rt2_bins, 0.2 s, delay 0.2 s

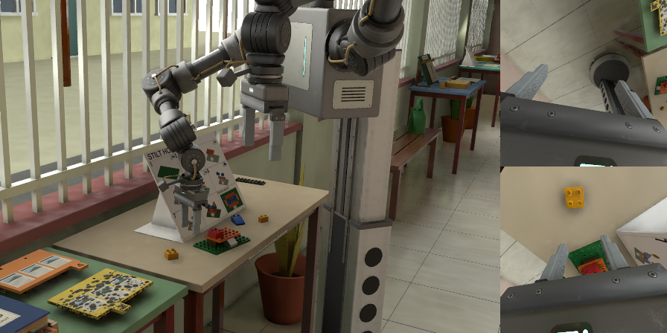R 369 -128 85, 0 0 -100, 25 -97 0, 54. L 427 469 466, 0 0 -100, 0 -100 0, 110. Base. Camera 894 1481 725, -39 -88 -26, -92 39 4

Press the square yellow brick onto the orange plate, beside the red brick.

0 142 132 118 128 129 118 130 128 128 128 128 128 128 0 128 128 128
